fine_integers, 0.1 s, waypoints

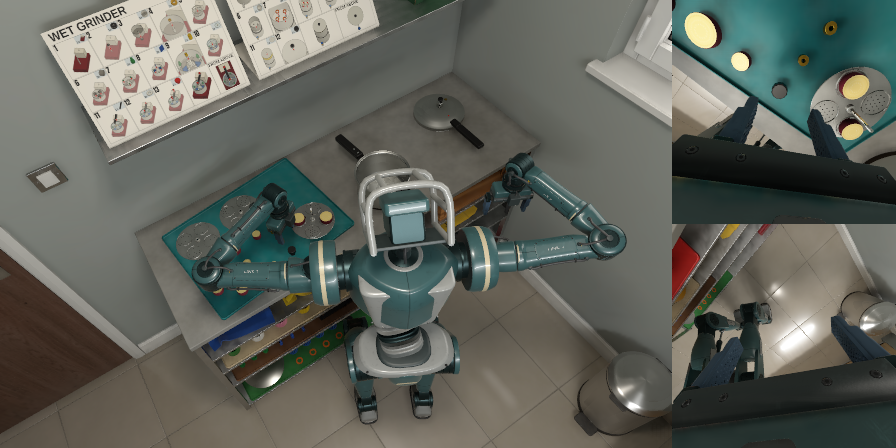R 275 -367 194, 0 0 -100, 0 -100 0, 110. L 309 347 127, 0 -1 -100, 89 -47 0, 62. Base. Camera -614 140 1498, 57 2 -82, -7 -100 -7
27543,-36718,19400,-31406,10,-2,11000,30864,34653,12748,26824,16208,-46,6235,0,0,0

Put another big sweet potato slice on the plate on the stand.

27537,-36722,19401,-31414,9,-7,11000,25893,40304,10977,26901,16226,-18,6235,-31,1,1
